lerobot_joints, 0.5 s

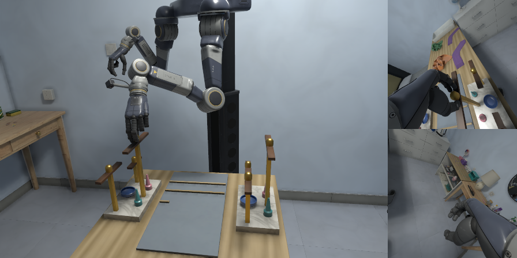R joints 86 31 -45 135 48 -113 -1, 332 -330 393, 0 0 -100, 100 0 0, 30, tips 15 24 125, 24 70 126, 7 69 125, -10 40 66, -21 39 59. L joints 39 29 -48 96 -12 -100 63, 507 316 264, 0 0 -100, -53 -85 0, 28, tips 15 -25 125, 23 -69 126, 6 -68 125, -10 -40 66, -22 -39 59. Torso joints 739. Base. Camera 803 1185 605, -49 -80 -34, -84 54 -5
{"right_j1.pos": 85.6, "right_j2.pos": 31.1, "right_j3.pos": -45.3, "right_j4.pos": 135.3, "right_j5.pos": 47.9, "right_j6.pos": -113.0, "right_j7.pos": -1.2, "right_grip.pos": 32, "right_thumb_x.pos": 15.3, "right_thumb_y.pos": 23.9, "right_thumb_z.pos": 124.6, "right_index_x.pos": 23.5, "right_index_y.pos": 69.6, "right_index_z.pos": 125.6, "right_middle_x.pos": 6.5, "right_middle_y.pos": 69.0, "right_middle_z.pos": 125.1, "right_ring_x.pos": -9.6, "right_ring_y.pos": 39.9, "right_ring_z.pos": 66.1, "right_little_x.pos": -21.0, "right_little_y.pos": 39.3, "right_little_z.pos": 59.4, "left_j1.pos": 38.5, "left_j2.pos": 29.4, "left_j3.pos": -47.6, "left_j4.pos": 95.6, "left_j5.pos": -12.3, "left_j6.pos": -99.7, "left_j7.pos": 62.7, "left_grip.pos": 30, "left_thumb_x.pos": 14.8, "left_thumb_y.pos": -25.0, "left_thumb_z.pos": 124.5, "left_index_x.pos": 23.4, "left_index_y.pos": -68.7, "left_index_z.pos": 125.7, "left_middle_x.pos": 6.1, "left_middle_y.pos": -68.1, "left_middle_z.pos": 125.4, "left_ring_x.pos": -9.8, "left_ring_y.pos": -40.4, "left_ring_z.pos": 65.9, "left_little_x.pos": -21.6, "left_little_y.pos": -38.9, "left_little_z.pos": 59.5, "t1.pos": 738.9, "forward.pos": 0.0, "left.pos": 0.0, "turn_left.pos": 0.0}

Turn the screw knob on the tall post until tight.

{"right_j1.pos": 85.6, "right_j2.pos": 31.1, "right_j3.pos": -45.3, "right_j4.pos": 135.3, "right_j5.pos": 47.9, "right_j6.pos": -112.9, "right_j7.pos": -1.2, "right_grip.pos": 32, "right_thumb_x.pos": 15.3, "right_thumb_y.pos": 23.9, "right_thumb_z.pos": 124.6, "right_index_x.pos": 23.5, "right_index_y.pos": 69.7, "right_index_z.pos": 125.6, "right_middle_x.pos": 6.5, "right_middle_y.pos": 68.9, "right_middle_z.pos": 125.1, "right_ring_x.pos": -9.7, "right_ring_y.pos": 39.8, "right_ring_z.pos": 66.1, "right_little_x.pos": -21.6, "right_little_y.pos": 39.3, "right_little_z.pos": 59.5, "left_j1.pos": 38.1, "left_j2.pos": 29.7, "left_j3.pos": -47.7, "left_j4.pos": 95.1, "left_j5.pos": -12.6, "left_j6.pos": -100.3, "left_j7.pos": 63.1, "left_grip.pos": 23, "left_thumb_x.pos": 14.8, "left_thumb_y.pos": -30.0, "left_thumb_z.pos": 124.5, "left_index_x.pos": 23.4, "left_index_y.pos": -63.7, "left_index_z.pos": 125.7, "left_middle_x.pos": 6.0, "left_middle_y.pos": -64.1, "left_middle_z.pos": 125.4, "left_ring_x.pos": -9.8, "left_ring_y.pos": -40.4, "left_ring_z.pos": 66.0, "left_little_x.pos": -21.4, "left_little_y.pos": -38.8, "left_little_z.pos": 59.5, "t1.pos": 738.9, "forward.pos": 0.1, "left.pos": -0.1, "turn_left.pos": 0.0}
